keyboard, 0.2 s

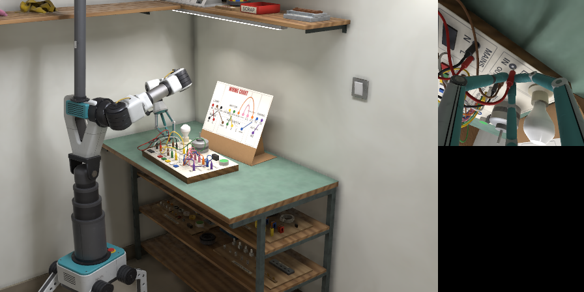R -269 1040 3006, 31 88 -37, 77 -1 64, 6, tips 0 -11 199, 7 8 199, -5 5 198. Base. Camera 1935, 0 34 94, 100 0 0

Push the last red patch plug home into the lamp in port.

> d1 f2 s2 i1 j2 x6
